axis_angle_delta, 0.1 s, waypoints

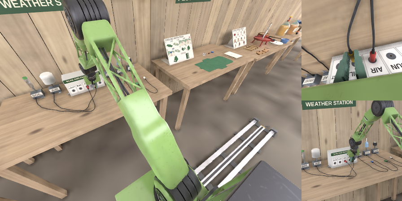R 978 99 43, 34 0 -94, 0 100 0, 14. Base. Camera 10 150 670, 62 -40 -68, -54 -84 0

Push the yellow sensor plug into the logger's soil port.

position: 0.7 0.0 0.1; rotation: 0.74 -0.67 -0.03 0.6; gripper: 0.0
